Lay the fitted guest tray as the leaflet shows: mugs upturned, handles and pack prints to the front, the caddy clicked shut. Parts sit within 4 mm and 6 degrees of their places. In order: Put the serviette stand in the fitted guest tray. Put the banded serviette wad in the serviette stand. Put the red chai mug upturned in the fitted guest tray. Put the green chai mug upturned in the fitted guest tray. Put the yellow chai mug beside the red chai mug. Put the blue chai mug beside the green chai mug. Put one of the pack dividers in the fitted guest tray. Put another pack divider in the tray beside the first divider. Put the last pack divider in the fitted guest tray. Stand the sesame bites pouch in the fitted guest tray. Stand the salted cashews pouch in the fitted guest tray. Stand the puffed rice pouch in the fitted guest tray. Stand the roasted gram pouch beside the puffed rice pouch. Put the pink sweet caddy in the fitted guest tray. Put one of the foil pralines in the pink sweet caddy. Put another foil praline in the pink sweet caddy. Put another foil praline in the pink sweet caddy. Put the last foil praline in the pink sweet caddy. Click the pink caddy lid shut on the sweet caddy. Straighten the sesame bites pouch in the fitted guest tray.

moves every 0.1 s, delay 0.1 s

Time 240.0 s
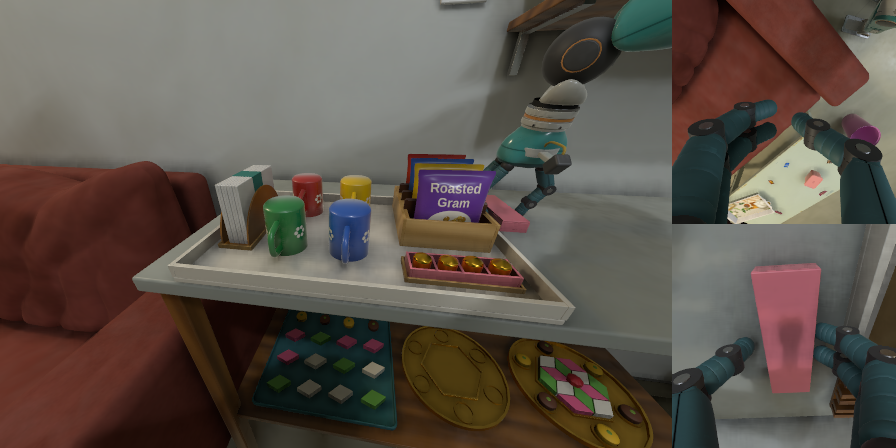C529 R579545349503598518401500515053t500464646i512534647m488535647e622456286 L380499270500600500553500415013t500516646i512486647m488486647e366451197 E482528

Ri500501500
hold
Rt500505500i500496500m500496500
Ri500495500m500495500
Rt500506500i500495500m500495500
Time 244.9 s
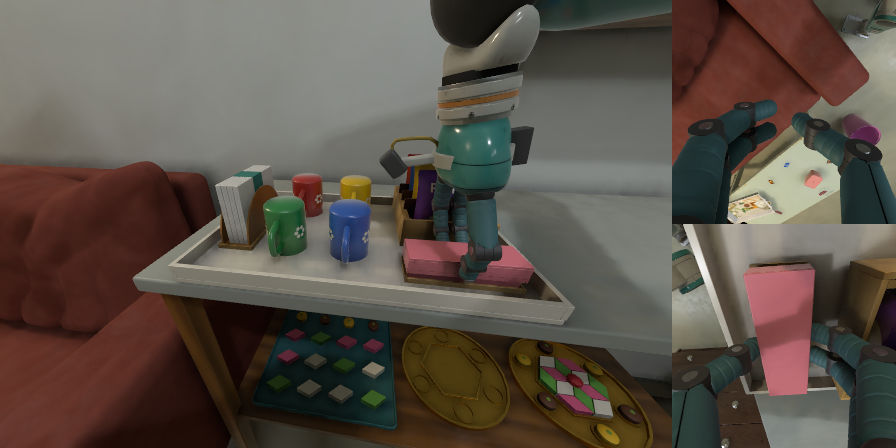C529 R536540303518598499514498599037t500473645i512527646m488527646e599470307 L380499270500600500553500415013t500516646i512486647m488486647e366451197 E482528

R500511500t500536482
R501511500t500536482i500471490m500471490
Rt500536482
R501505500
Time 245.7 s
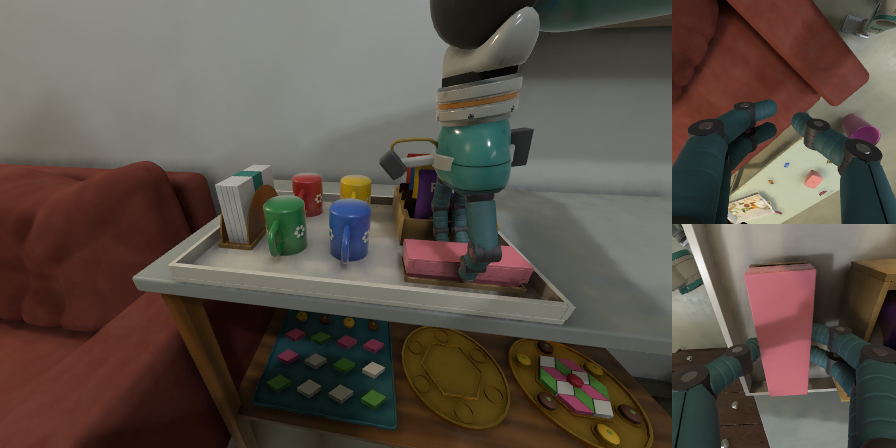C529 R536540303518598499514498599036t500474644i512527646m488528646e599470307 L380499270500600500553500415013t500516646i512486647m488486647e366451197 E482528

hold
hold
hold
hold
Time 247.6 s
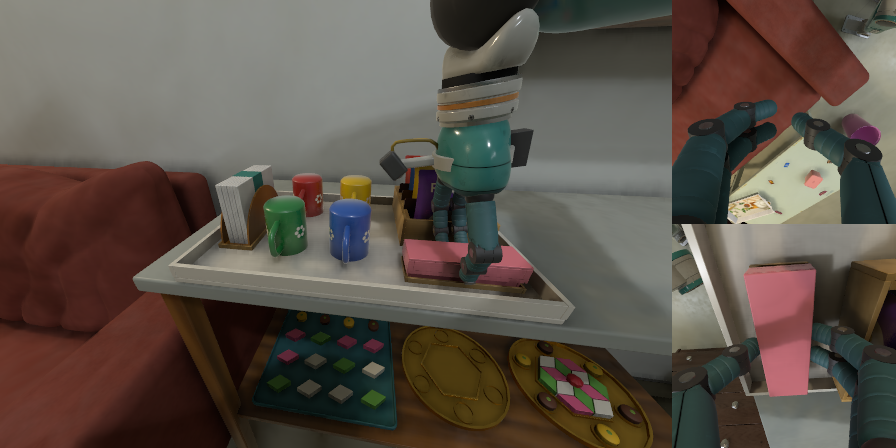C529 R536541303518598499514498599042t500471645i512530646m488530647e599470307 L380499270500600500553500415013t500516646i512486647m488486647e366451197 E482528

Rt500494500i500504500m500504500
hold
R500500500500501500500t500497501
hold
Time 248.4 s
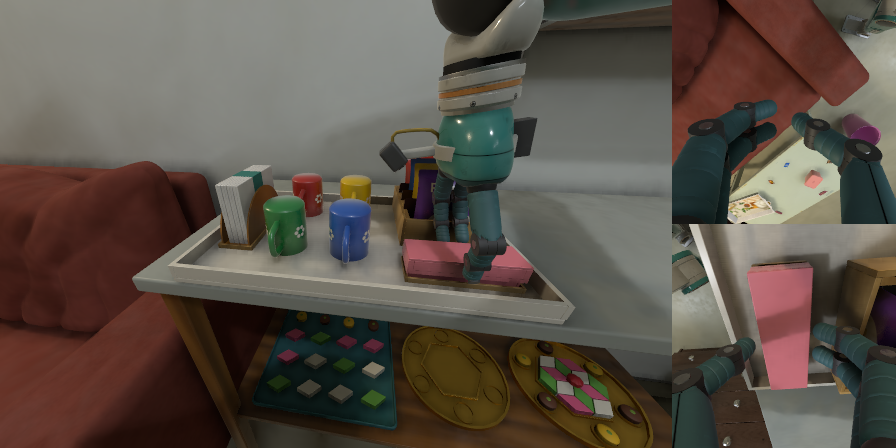C529 R535535303518598500514498599052t500465646i512534646m488534646e599467307 L380499270500600500553500415013t500516646i512486647m488486647e366451197 E482528

R499463492
R498462487e497479501
R497468483e495481502
R497485482
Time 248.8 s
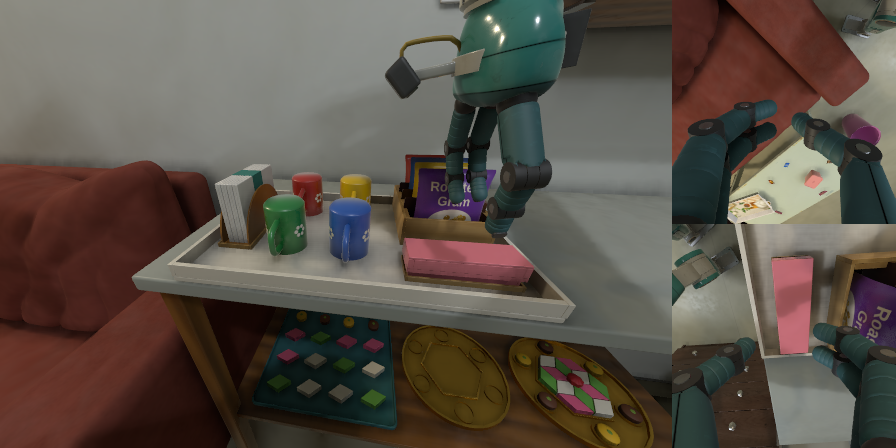C529 R534519298518598500514498599052t500465646i512534646m488534646e598458308 L380499270500600500553500415013t500516646i512486647m488486647e366451197 E482528

R498499484
R499504490
hold
hold
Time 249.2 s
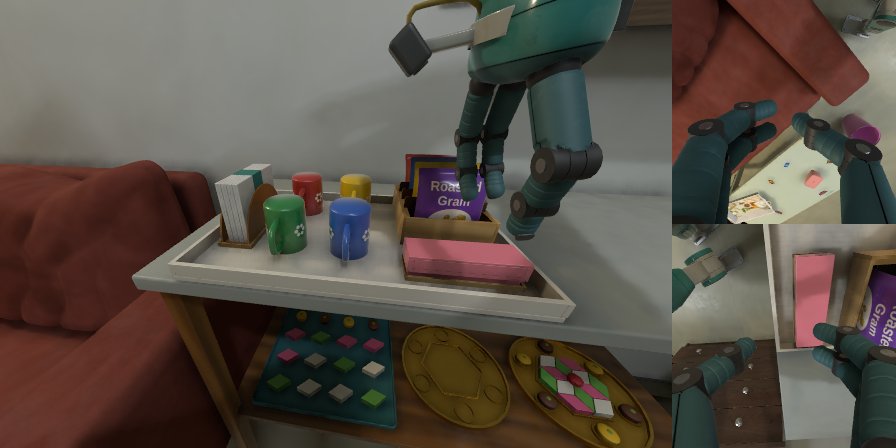C529 R533519293518598500514498599052t500465646i512534646m488534646e596458309 L380499270500600500553500415013t500516646i512486647m488486647e366451197 E482528

R500498502t500501500i500499500m500499500
R501486509498500500500t500505500i500495500m500495500
R502474518496500499500
R503473529494500498500t500505500i500495500m500495500
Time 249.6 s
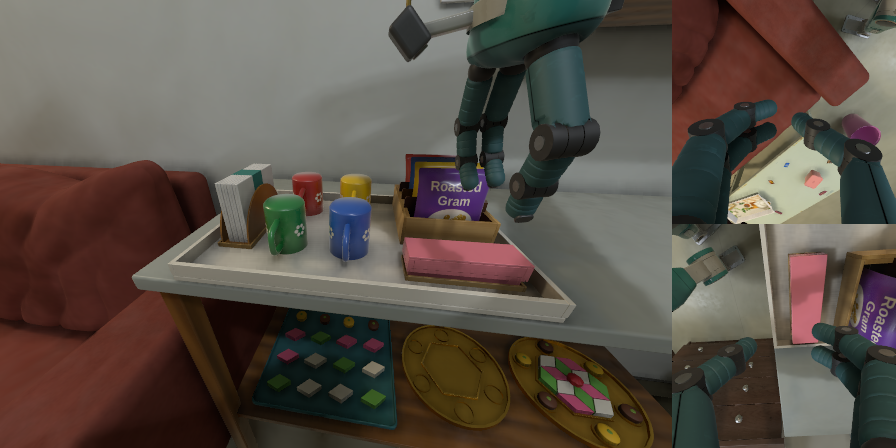C529 R534513297518598497514501599045t500469646i512531646m488531647e598455308 L380499270500600500553500415013t500516646i512486647m488486647e366451197 E482528

R504477539494500497500t500505500i500495500m500495500
R505483545493499497500t500501500i500499500m500499500
R505488547492499498500t500512497i500491498m500491498e493494503
R506493548491499498500t500502500i500498500m500498500e489488504
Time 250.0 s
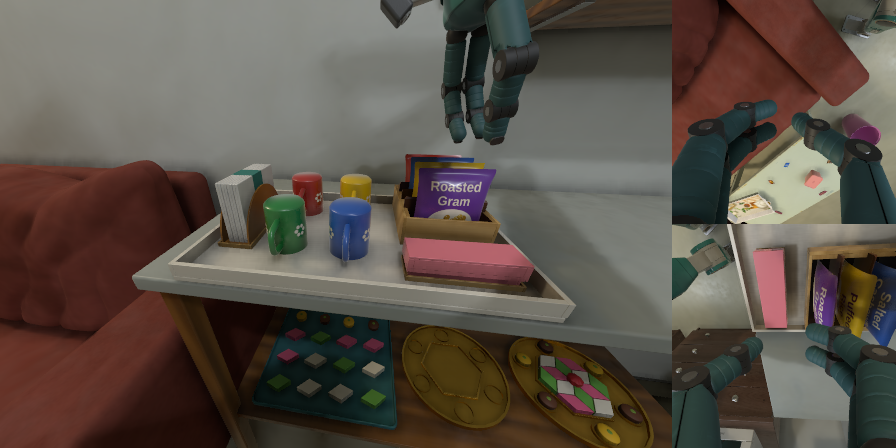C529 R536505315521597485513512598036t500474645i512526646m488526646e597453308 L380499270500600500553500415013t500516646i512486647m488486647e366451197 E482528

R506496548492499497500t500512497i500491498m500491498e483484506
R505499549492499497500t500496501i500502501m500501501e477488509
R505502549492499498500m500502501e472491511
R505507549493500498500e468492511
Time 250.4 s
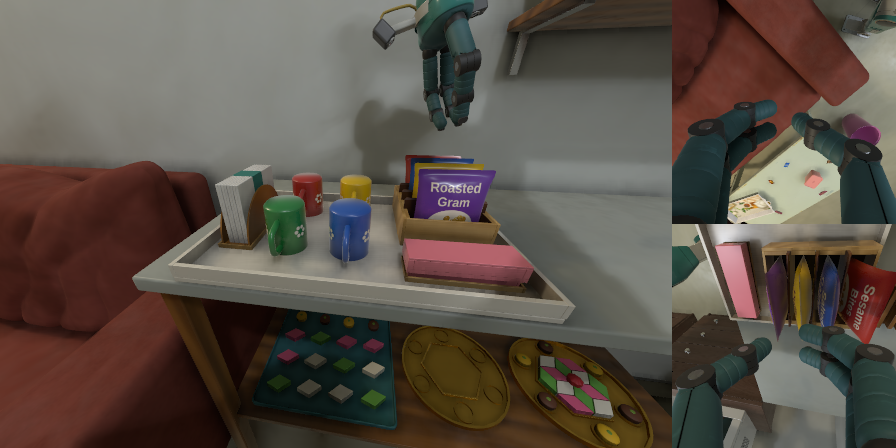C529 R539503337525593473513525596030t500477645i512523646m488523646e587448311 L380499270500600500553500415013t500516646i512486647m488486647e366451197 E482528

R505511546494500498500e465499512
R503516536496499499500e469504510
R502521525497499499500e475509508
R501514513
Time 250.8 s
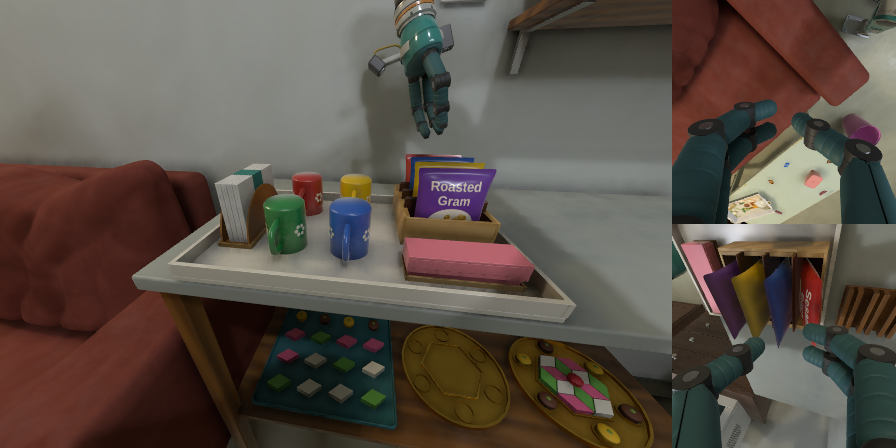C529 R540509352526590466513532594034t500474645i512525646m488525647e574449316 L380499270500600500553500415013t500516646i512486647m488486647e366451197 E482528

R501507504
hold
hold
R499511501500499500500
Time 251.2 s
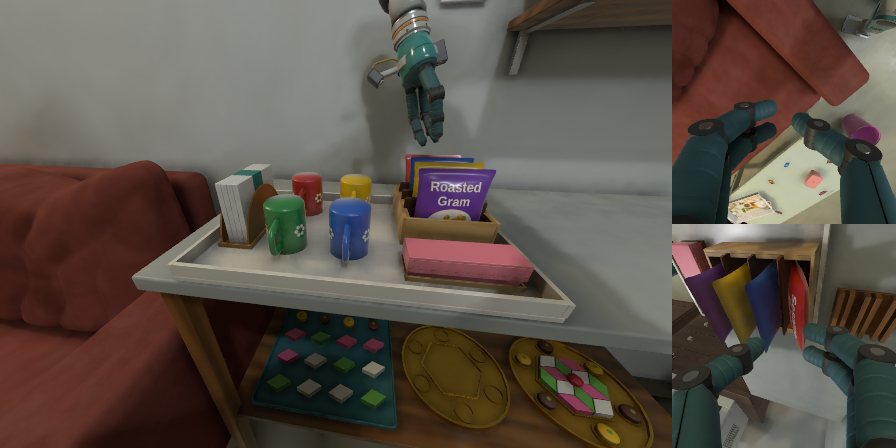C529 R541511354527590466513532594034t500474645i512525646m488525647e573450316 L380499270500600500553500415013t500516646i512486647m488486647e366451197 E482528

R499522502499498501500
R500526502499498501500
R500522502499498501500
R500519501
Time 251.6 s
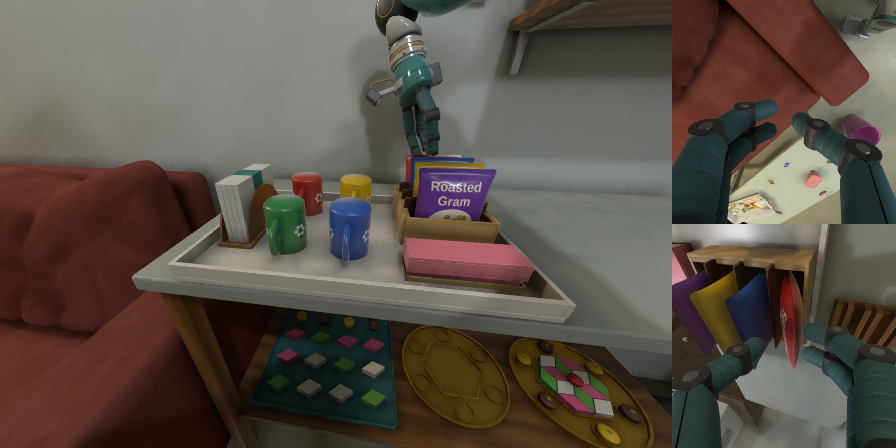C529 R540520354527590465510533594034t500474645i512525646m488525647e571455317 L380499270500600500553500415013t500516646i512486647m488486647e366451197 E482528

R500514500
R500508500
hold
hold
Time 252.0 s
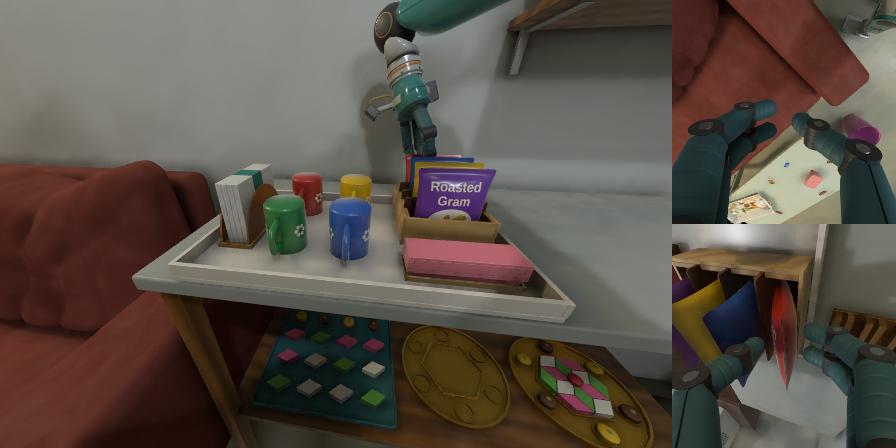C529 R540524355527590465510533594034t500474645i512525646m488525647e571457318 L380499270500600500553500415013t500516646i512486647m488486647e366451197 E482528

hold
Rt500505500i500495500m500495500
hold
Ri500495500m500495500
Rt500505500i500495500m500495500
Ri500495500m500495500
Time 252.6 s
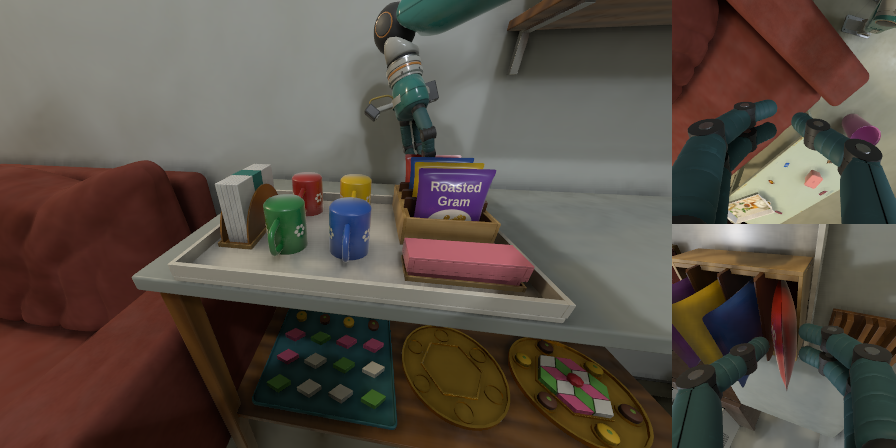C529 R540524355527590465510533594025t500479645i512520646m488520647e571457318 L380499270500600500553500415013t500516646i512486647m488486647e366451197 E482528

Rt500504500i500495500m500495500
Rt500505500i500495500m500495500
Ri500495500m500495500
Rt500505500i500495500m500495500
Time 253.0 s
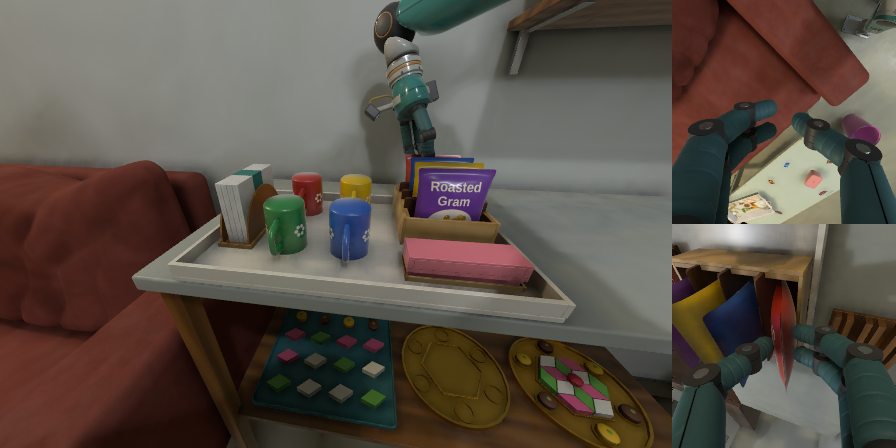C529 R540524355527590465510533594014t500484645i512515647m488514647e571457318 L380499270500600500553500415013t500516646i512486647m488486647e366451197 E482528

Rt500499500i500500499m500494500
Rt500503499i500498499m500498499
Rt500507497i500495498m500496498
Rt500512496i500492498m500494497
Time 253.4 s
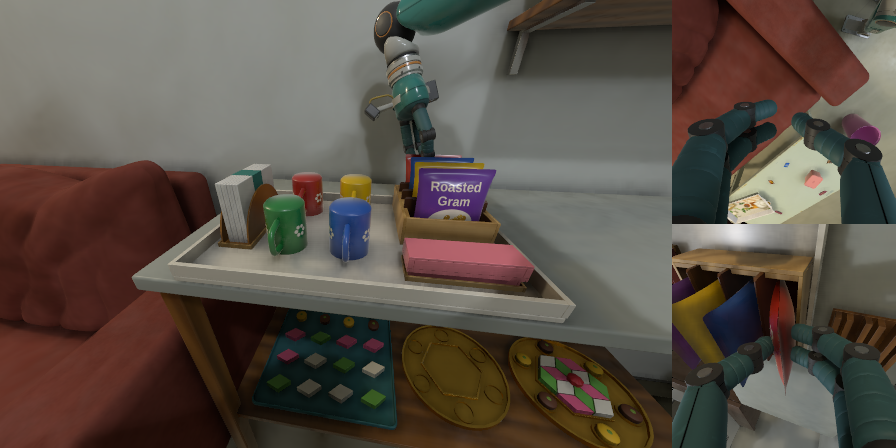C529 R540524355527590465510533594012t500484646i512514646m488512647e571457318 L380499270500600500553500415013t500516646i512486647m488486647e366451197 E482528

Rt500511496
R500499500i500492497m500493497
R500498500m500492497
R500497500
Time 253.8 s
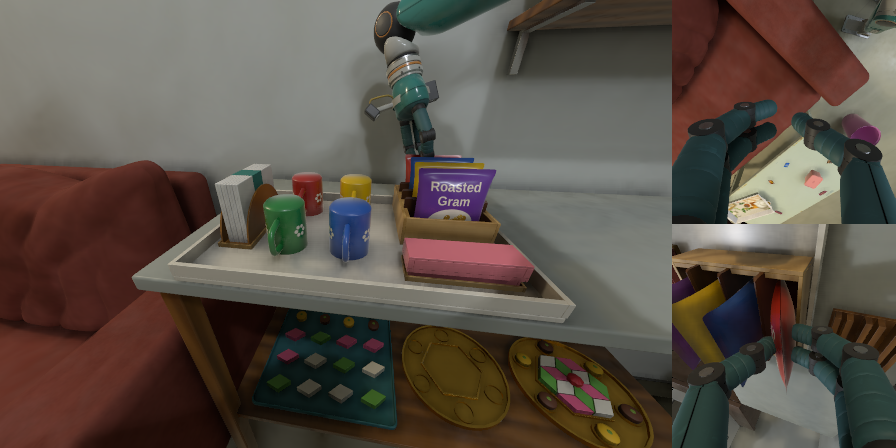C529 R540524355527590465510533594010t500486645i512513647m488512647e571457318 L380499270500600500553500415013t500516646i512486647m488486647e366451197 E482528

hold
hold
hold
R500499498504502500500
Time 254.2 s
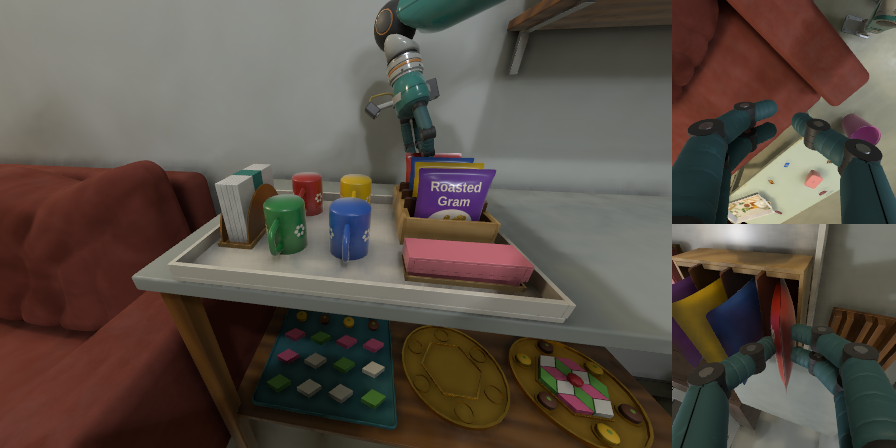C529 R540523355527590465510533594010t500486645i512513647m488512647e571457318 L380499270500600500553500415013t500516646i512486647m488486647e366451197 E482528

R500498496509504499500
R500497495510504499500
R499497496510504499500
R499498496510504499500
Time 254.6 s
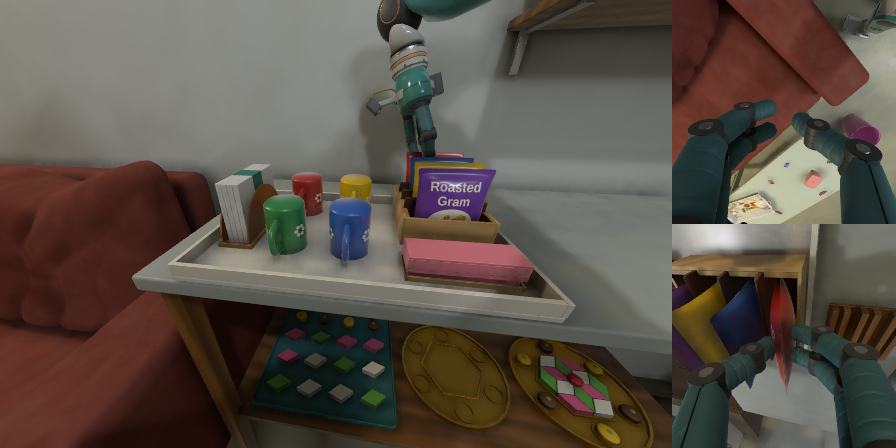C529 R540523353526594477516520597010t500486645i512513647m488512647e578453316 L380499270500600500553500415013t500516646i512486647m488486647e366451197 E482528

R500498496510504499500
R500498496510504499500e510489495
R499498496509503499500
R499499498506502499500
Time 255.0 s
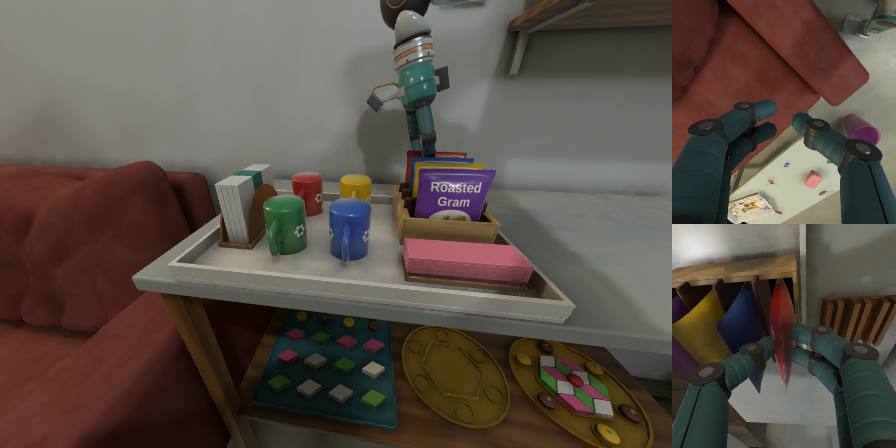C529 R540522352527596489521505598010t500486645i512513647m488512647e582450313 L380499270500600500553500415013t500516646i512486647m488486647e366451197 E482528

hold
hold
hold
hold
hold
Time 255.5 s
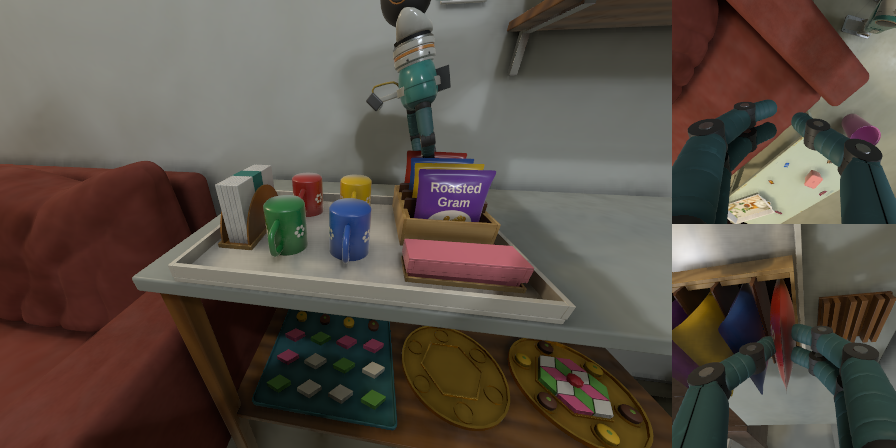C529 R540522352527596491522503597010t500486645i512513647m488512647e583449313 L380499270500600500553500415013t500516646i512486647m488486647e366451197 E482528

R501501500
R501502499500500499500
R501502499
R500502500501500499500
hold
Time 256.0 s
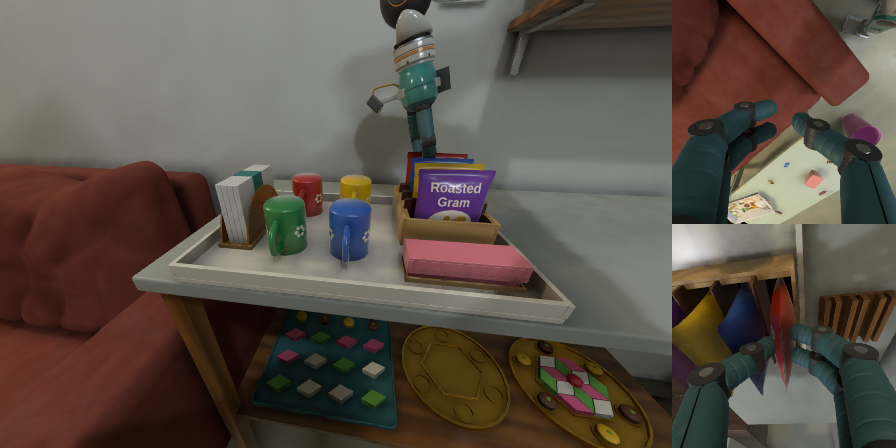C529 R540523351528596491522503597010t500486645i512513647m488512647e582450313 L380499270500600500553500415013t500516646i512486647m488486647e366451197 E482528

hold
hold
Rt500505498i500496498m500496498
Rt500500499i500499500m500499500
Rt500498500i500501500m500502500
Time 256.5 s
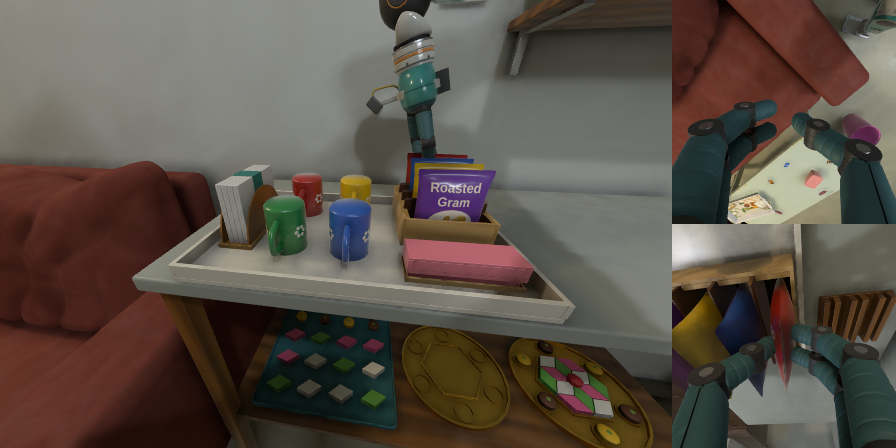C529 R540523352529595492522502598010t500485645i512513646m488512647e582450313 L380499270500600500553500415013t500516646i512486647m488486647e366451197 E482528

Rt500498500i500503500m500503500
Rt500498500
Rm500502500
R500497500m500502500
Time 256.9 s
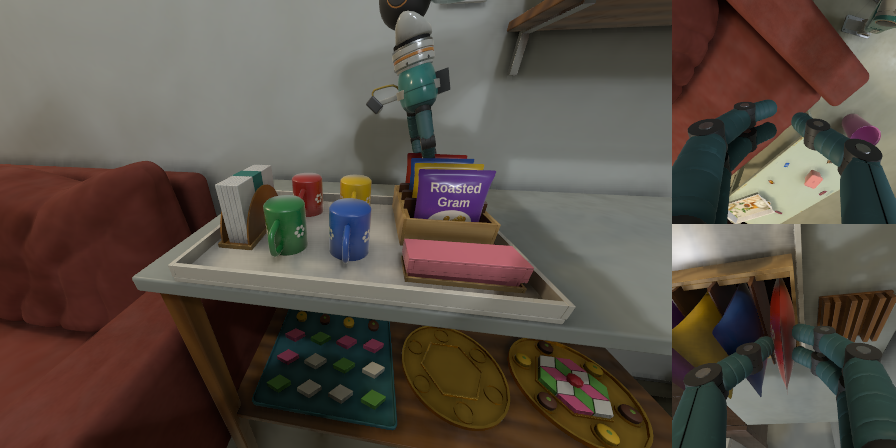C529 R540523352529595492522502598016t500483645i512516647m488515647e582450313 L380499270500600500553500415013t500516646i512486647m488486647e366451197 E482528

R500490500
R500484500
R500482500
R501481501
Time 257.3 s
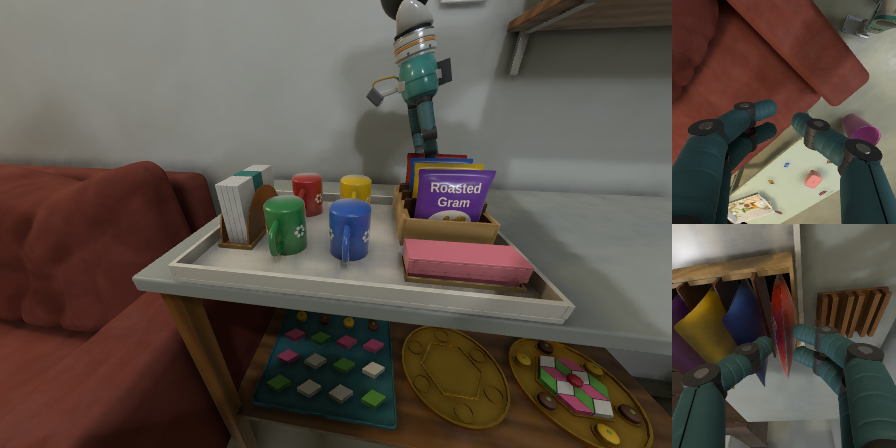C529 R540518351529595492522502598017t500482645i512516647m488516647e583447313 L380499270500600500553500415013t500516646i512486647m488486647e366451197 E482528

R500478502
R500482501
R500491500
hold
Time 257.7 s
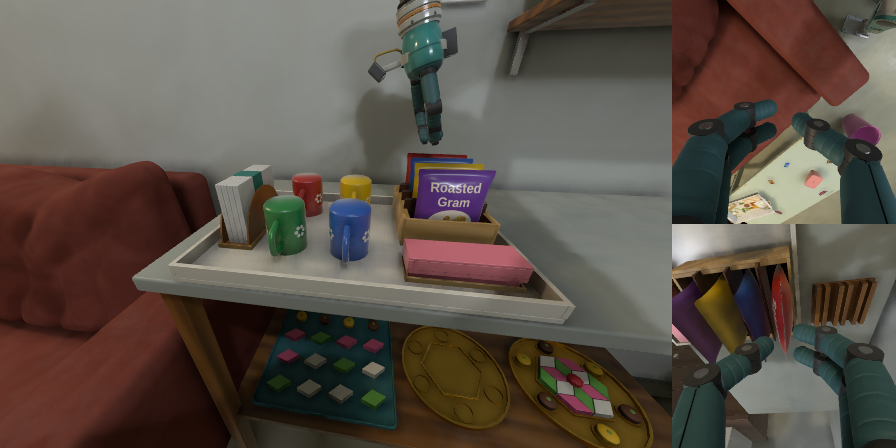C529 R540510352528596492522502597017t500482645i512516647m488516647e583445312 L380499270500600500553500415013t500516646i512486647m488486647e366451197 E482528

hold
R500483497t500496500i500504500m500504500
R501466492t500488500i500513500m500513500
R502460482t500480500i500521500m500521500e509480490
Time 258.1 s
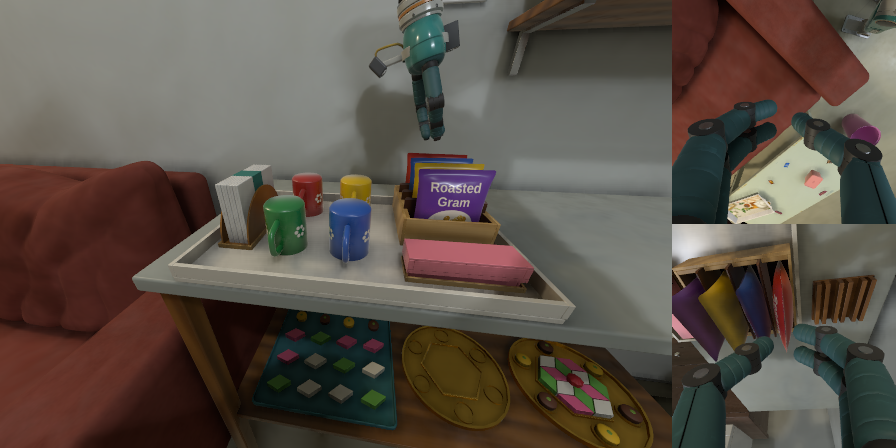C529 R540505351528596492522502597021t500480646i512518647m488518647e584442311 L380499270500600500553500415013t500516646i512486647m488486647e366451197 E482528

R504462473t500478500i500523500m500523500e514479487
R505468466
R505475460
R505484456
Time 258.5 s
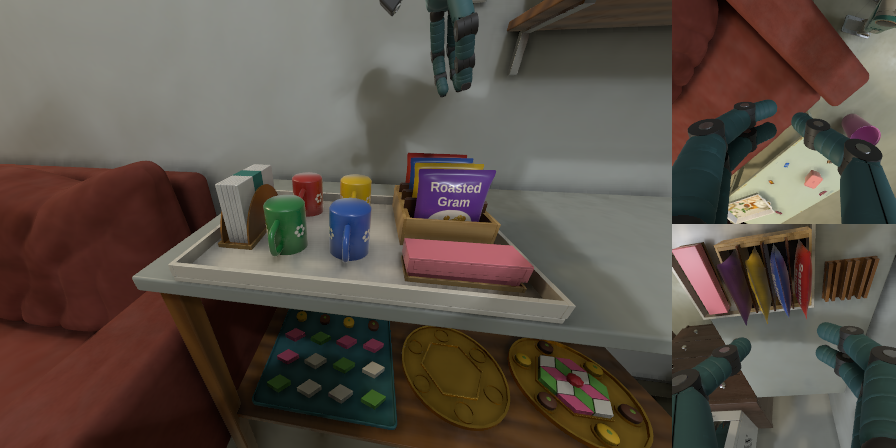C529 R542490338528596492522502598066t500458646i512541647m488541647e592434305 L380499270500600500553500415013t500516646i512486647m488486647e366451197 E482528

R505493455
R505506462
R503515473
R501513486
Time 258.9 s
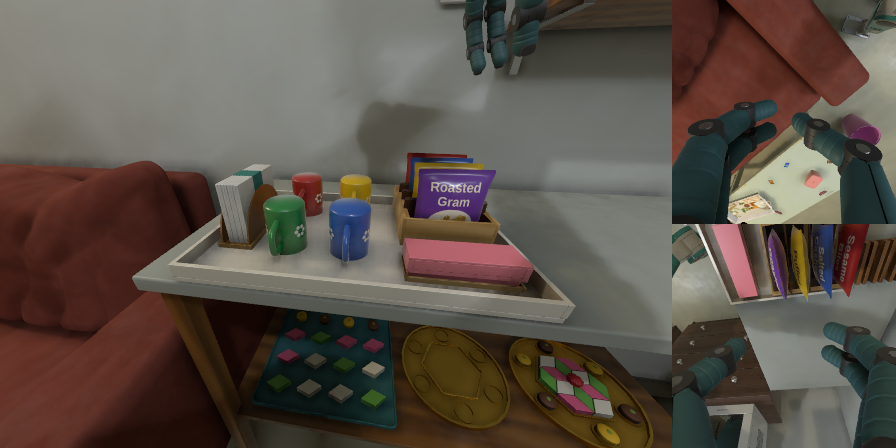C529 R544489321528596492522502598070t500456646i512543647m488543647e599434301 L380499270500600500553500415013t500516646i512486647m488486647e366451197 E482528

R500505496500500500500
hold
hold
hold
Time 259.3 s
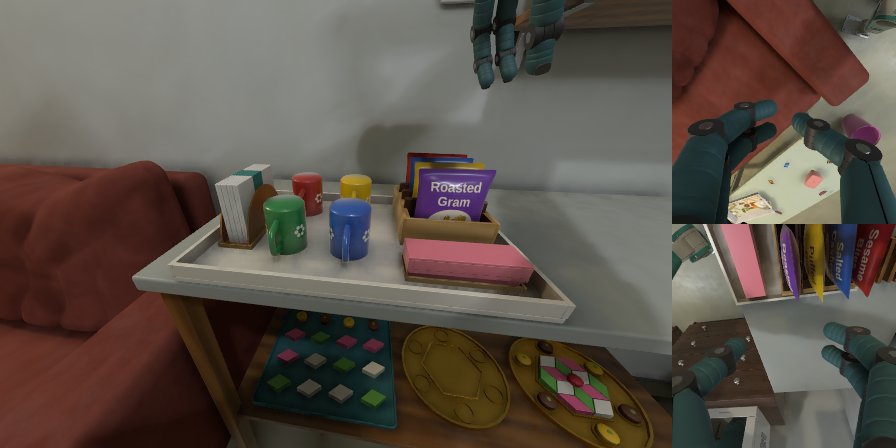C529 R544491318528596492522502598070t500456646i512543647m488543647e599434301 L380499270500600500553500415013t500516646i512486647m488486647e366451197 E482528

hold
hold
hold
hold
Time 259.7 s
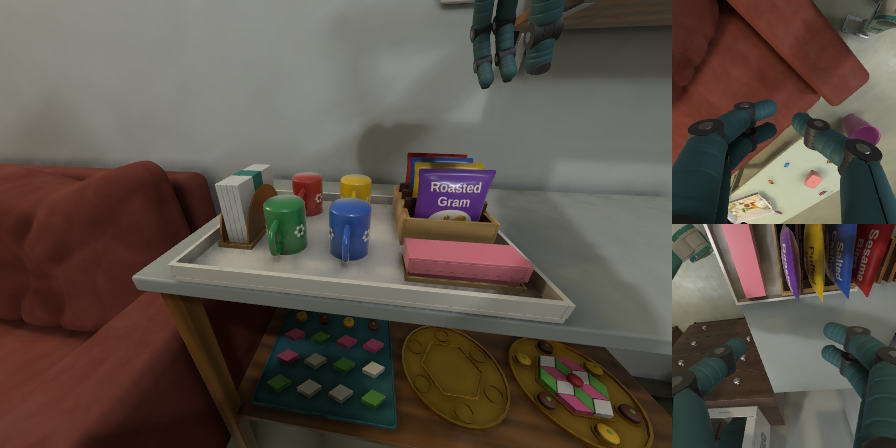C529 R544491318528596492522502598070t500456646i512543647m488543647e599434301 L380499270500600500553500415013t500516646i512486647m488486647e366451197 E482528

hold
hold
hold
hold
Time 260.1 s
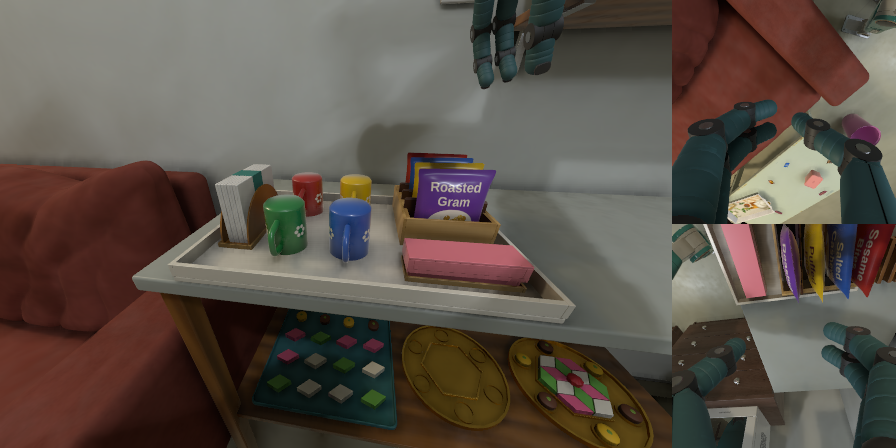C529 R544491318528596492522502598070t500456646i512543647m488543647e599434301 L380499270500600500553500415013t500516646i512486647m488486647e366451197 E482528

done
